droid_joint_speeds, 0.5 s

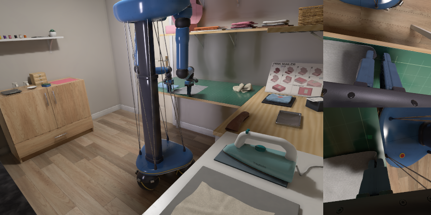R joints -22 -13 102 2 -95 -68, 313 -114 827, -10 0 -99, -99 0 10, 2. L joints -20 -16 104 0 -87 20, 314 130 817, 0 0 -100, 0 100 0, 16. Torso joints 786. Base. Camera -1202 -1094 1380, 70 62 -36, 65 -76 -6

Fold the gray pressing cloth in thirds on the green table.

[0.00, 0.00, 0.00, 0.00, 0.00, 0.00, 0.95, 0.17, -0.04, 0.08, 0.00, -0.04, -0.30, 0.83, 0.000, 0.000, 0.000, 0.000]
